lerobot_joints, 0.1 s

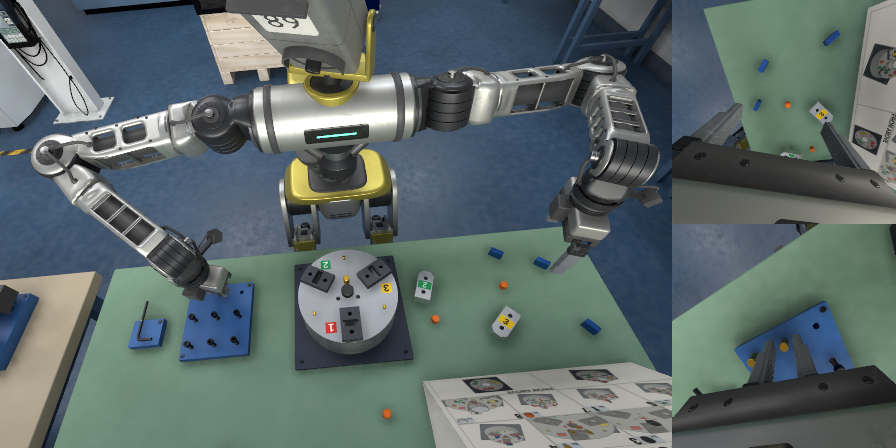R joints 60 86 -84 134 -101 78 -115, 245 -308 40, -14 4 -99, 28 96 0, 25. L joints 100 97 -90 126 -85 99 -82, 290 400 182, 0 0 -100, 93 -36 0, 110. Torso joints 394. Base. Camera 610 -21 757, -59 0 -81, 9 99 -6
{"right_j1.pos": 59.9, "right_j2.pos": 86.0, "right_j3.pos": -84.1, "right_j4.pos": 134.3, "right_j5.pos": -100.8, "right_j6.pos": 78.2, "right_j7.pos": -115.1, "right_grip.pos": 22, "left_j1.pos": 100.2, "left_j2.pos": 97.5, "left_j3.pos": -90.0, "left_j4.pos": 126.1, "left_j5.pos": -85.2, "left_j6.pos": 99.1, "left_j7.pos": -82.3, "left_grip.pos": 100, "t1.pos": 394.0, "forward.pos": 0.0, "left.pos": 0.0, "turn_left.pos": 0.0}

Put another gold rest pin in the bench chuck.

{"right_j1.pos": 59.9, "right_j2.pos": 86.0, "right_j3.pos": -84.0, "right_j4.pos": 134.3, "right_j5.pos": -100.8, "right_j6.pos": 78.2, "right_j7.pos": -115.1, "right_grip.pos": 0, "left_j1.pos": 100.2, "left_j2.pos": 97.5, "left_j3.pos": -90.0, "left_j4.pos": 126.1, "left_j5.pos": -85.2, "left_j6.pos": 99.1, "left_j7.pos": -82.3, "left_grip.pos": 100, "t1.pos": 394.0, "forward.pos": -0.2, "left.pos": 0.0, "turn_left.pos": 0.0}
